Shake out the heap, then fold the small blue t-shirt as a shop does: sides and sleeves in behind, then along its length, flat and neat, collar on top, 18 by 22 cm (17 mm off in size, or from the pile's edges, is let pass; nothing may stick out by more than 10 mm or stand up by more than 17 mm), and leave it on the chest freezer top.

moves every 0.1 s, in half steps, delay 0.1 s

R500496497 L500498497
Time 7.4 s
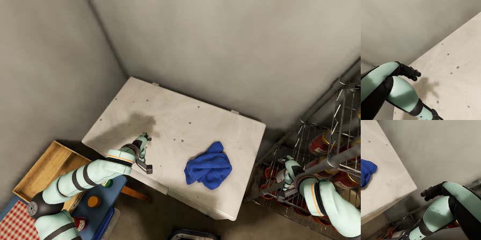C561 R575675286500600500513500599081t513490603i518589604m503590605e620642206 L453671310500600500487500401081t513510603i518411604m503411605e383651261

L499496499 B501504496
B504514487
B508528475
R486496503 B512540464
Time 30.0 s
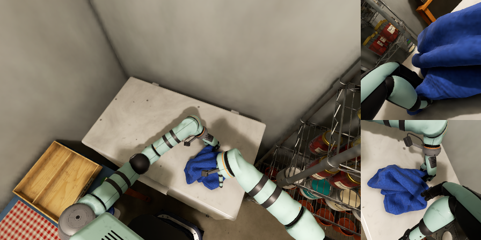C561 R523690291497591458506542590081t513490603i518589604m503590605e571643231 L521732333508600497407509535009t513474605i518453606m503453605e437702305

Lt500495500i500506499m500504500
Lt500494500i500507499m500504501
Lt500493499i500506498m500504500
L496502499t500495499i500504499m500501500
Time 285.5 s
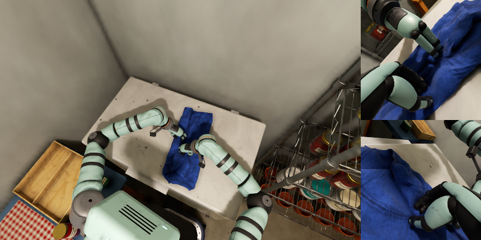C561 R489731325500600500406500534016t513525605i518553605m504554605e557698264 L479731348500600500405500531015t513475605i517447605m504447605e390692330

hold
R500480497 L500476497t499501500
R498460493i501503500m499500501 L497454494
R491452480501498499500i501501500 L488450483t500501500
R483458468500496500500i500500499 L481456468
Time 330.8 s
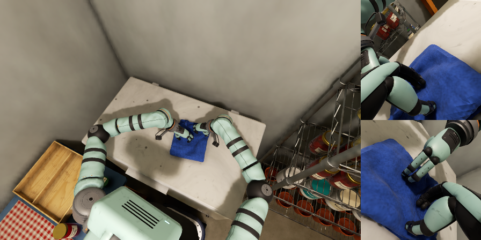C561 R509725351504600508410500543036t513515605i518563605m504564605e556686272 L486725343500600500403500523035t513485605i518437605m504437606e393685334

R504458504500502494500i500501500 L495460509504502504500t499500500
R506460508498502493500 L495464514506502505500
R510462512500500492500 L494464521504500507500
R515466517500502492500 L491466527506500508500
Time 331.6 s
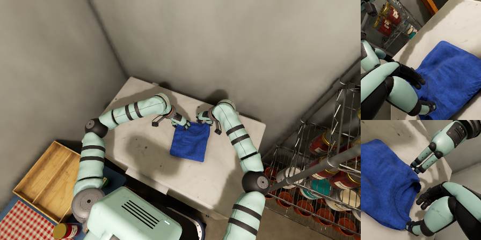C561 R514710358515599506411511545036t513515604i518563605m503564605e550674277 L482710354490599507404489524035t512485605i518436605m504437605e395673336

R526480533500500492500 L482478551506500508500
R525484529500502492500 L484484546504500507500
R520490519501502493500 L490488534504500504500
R510494507 L493492519
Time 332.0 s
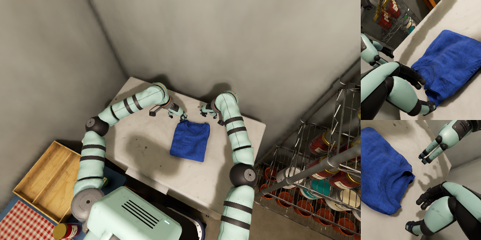C561 R520706366521598506412516545036t513515604i518563605m503564605e539668282 L478707365485598510404484523035t512485605i518436605m504437605e398670336

R503496497500500497500 L499494504501500501500
L501496496
R500496494
hold
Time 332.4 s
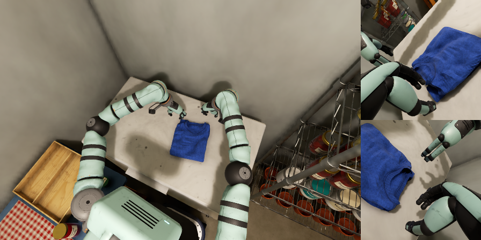C561 R521706367523597505413518545036t513515604i518563605m503564605e535667284 L477706367485598511404483523035t512485605i518436605m504437605e399670336

hold
hold
hold
R501498490
hold
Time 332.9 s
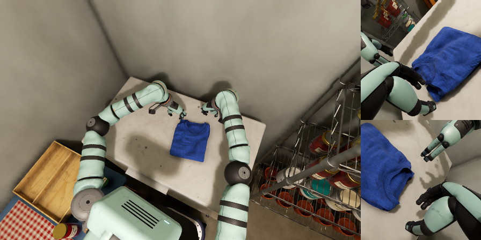C561 R521706367523597506413518545036t513515604i518563605m503564605e535667284 L477706367485598511404483523035t512485605i518436605m504437605e399670336

R501496490
hold
hold
R497504492503500503500t500501500i500499500m500499500 L503504491500500497500t500499500i500501500m500501500
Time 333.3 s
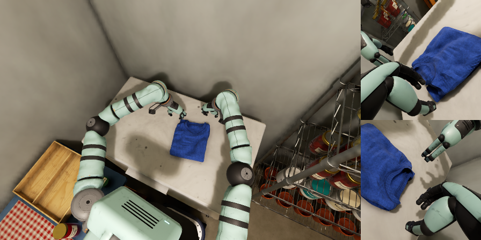C561 R521706366523597506413518545036t513515604i518563605m503564605e536667283 L477706367485598511404483523035t512485605i518436605m504437605e399670336

R493512490503502506500t500505500i500495500m500495500 L505510483500500494500t500495500i500505500m500504500
R490522488504502507500 L506518476498500493500
R487526485506502508500t500505500i500495500m500495500 L509524470497500492500t500495500i500505500m500504500
R485530483506502511500t500504500i500495500m500495500e531528485 L509526467497500489500t500495500i500505500m500504500
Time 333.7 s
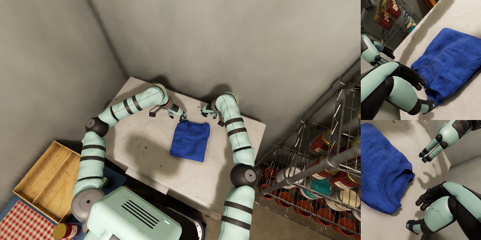C561 R519709365520598508413514547029t513518605i518560605m503560605e541671282 L478709364488599510404486523029t512481605i518440605m504440605e397672336

R485530483506502511500t500504500i500496500m500496500 L509526467497500489500t500496500i500504500m500504500
R485530486505502510500t500502500i500499500m500499500 L509526467497500489500t500497499i500502500m500501500
R485528486505502510500t501508498i500495499m500498499 L510524469497500489500t501491498i500505499m500502500
R488522489506502508500t500502500i500499500m500499500 L508520474498500490500t500499500i500501500m499500500
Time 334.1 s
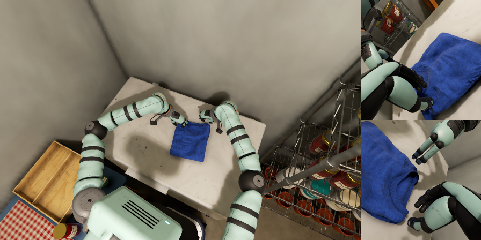C561 R516717363513599511413506549020t513522605i518555605m503555605e548677278 L481715357496600508403494524019t513477604i518445605m504444605e393678335

R493516490504500507500t500507498i500495498m500497499 L505514480498500493500t500494499i500505499m500503500
Rt499498501i500501501m500500501 L502506489t500503501i500498500m500501500
R498500496i500502501
Lt500504501i500497501
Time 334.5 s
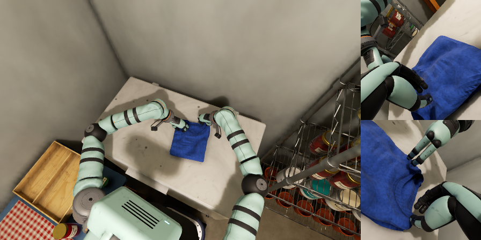C561 R514721362508599514413500549013t513528604i518552604m503554605e551681276 L482719354502600507403500523012t513472604i518448605m504446605e391681334

hold
hold
hold
R501496499
R500496500
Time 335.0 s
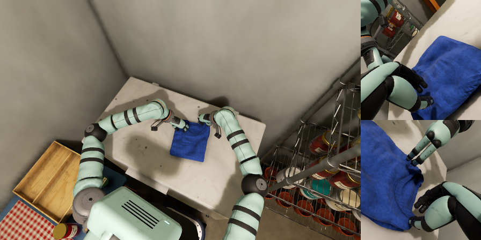C561 R514721362508599514413500549017t512524605i518554606m503555606e551681276 L482719354502600507403500524017t513475605i518445606m504445605e391682334

hold
hold
hold
R500516497 L500512494
R500534497 L500526492
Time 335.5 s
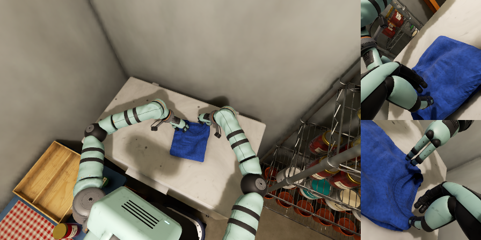C561 R514721362508599514413500549017t512524605i518554606m503555606e550681276 L482719354502600507403500524017t513475605i518445606m504445605e391681334

R501538496 L500530494
R501530496 L499528499
R500520497 L500524500
R500512497 L501522501
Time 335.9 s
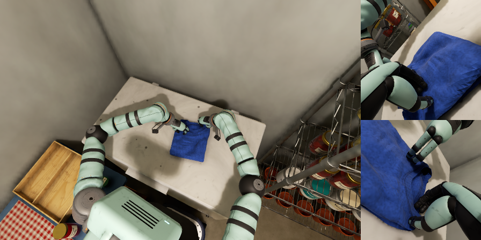C561 R514729362508599514413500549017t512524605i518554606m503555606e549686276 L482726353502600507403500524017t513475605i518445606m504445605e391685334

L501516499
Rt501500500 L501510499
L501506501
L502502504
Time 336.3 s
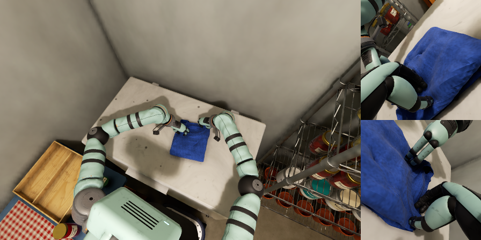C561 R514731362508599514413500549017t512524605i518554606m503555606e549686276 L482730353502600507403500524017t513476605i518446605m504446605e391688333

L500502506m500500501
Rt501499500 L500502506
hold
L501498501t499500500
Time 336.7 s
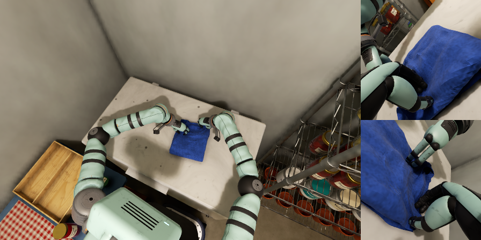C561 R514731362508599514413500549017t512524605i518554606m503555606e549686276 L483730355502600507403500524017t513476605i518446605m504446605e392688333

Rt502499500 L501478501m499499500
L502456504
Ri500501499 L506444514m500499500
L511446527
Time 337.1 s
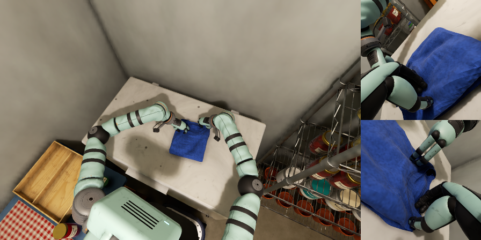C561 R514731362508599514413500549018t513524604i518554605m503555606e549686276 L483726356502600507403500524018t512476605i518446605m503445605e392685334

Rt501500500 L514468529
L514492526
Rt501504499i500499500m500498499 L509510520
Rt501511497i500495499m500496498 L503520511
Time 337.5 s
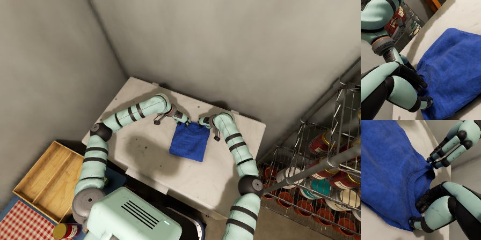C561 R514731362508599514413500549018t513524604i518555604m503555606e549686276 L485719362501600506403500524018t512476605i518446606m503445606e397682335

Rt502517495i500491498m500494498 L499524510m500501500
Ri500491497m500495498 L499526510
Rt501507498i500495499 L499528510
Rt500501500i500499500m500499500 L499526507
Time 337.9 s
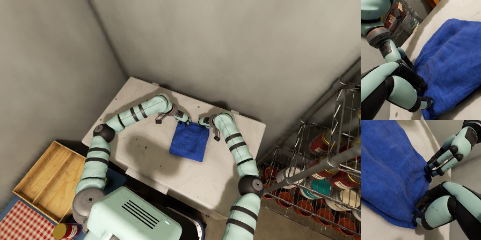C561 R514731362508599514413500549001t514536601i518549603m503549603e549687276 L485725365501600507403500524018t512476605i518446606m503446606e399685335

Rt500498501i500500501m500500501 L499520504
Rt500497501 L500514503
Rt500496502i500501501m500500501 L500508503t501500500
L500502503
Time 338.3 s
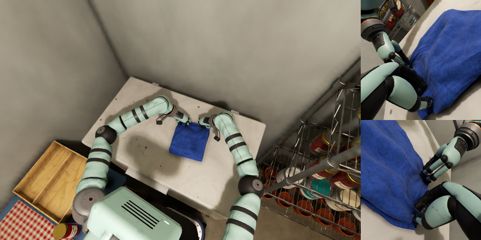C561 R514731362508599514413500549002t513534602i518549604m503549604e549686276 L485730367502600507403500524017t512476605i518446606m503446606e400688334

Rt500497501i500502500 L499500504
Ri500501500 L499500504m500499500
Lt500501500
Rt500497501 L500500500
